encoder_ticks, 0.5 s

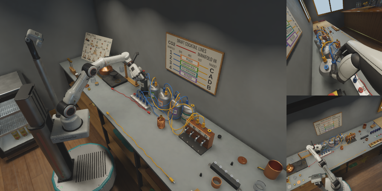R joints -39 47 56 -88 106 130, 770 269 1036, 69 -13 -71, -19 -98 0, 3, tips 25 50 154, 26 84 157, 9 65 89, -14 61 79, -31 60 72. Torso joints 465. Base. Camera 491 -1254 2029, 12 78 -61, 98 -19 -6
1608,2584,2687,1045,3253,3524,3,25,50,154,26,84,157,9,65,89,-14,61,79,-31,60,72,465,0,0,2048

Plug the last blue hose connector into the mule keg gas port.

1627,2648,2592,1026,3260,3487,0,25,61,149,28,72,151,9,64,88,-14,62,79,-31,59,72,465,0,0,2048
